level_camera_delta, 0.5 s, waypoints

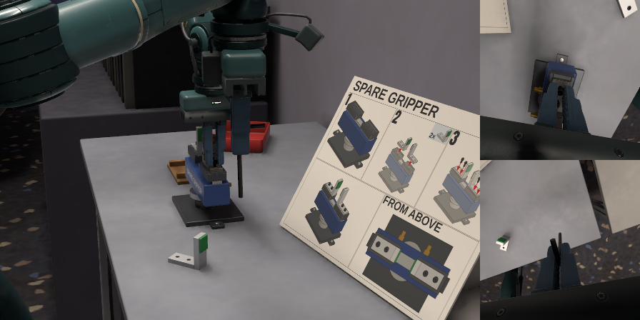R 1 270 879, 1 100 0, 12 0 -99, 5. L -45 412 1256, 1 100 0, -97 1 -26, 9. Base. Camera 541, 0 31 95, 100 0 0

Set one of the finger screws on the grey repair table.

R500500500500500500495 L493448482501529500491 B500500500
